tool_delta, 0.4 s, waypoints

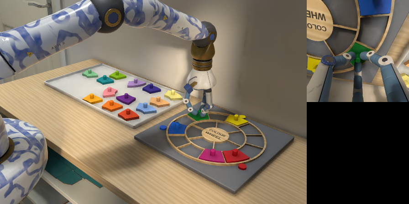R 163 503 961, 4 100 1, -47 1 88, 13, tips 0 -14 146, 12 7 146, -13 8 146. Base. Camera 543, 1 44 90, 100 -3 0

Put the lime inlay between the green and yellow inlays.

R500500498500500500508t500495501i503502501m498502501
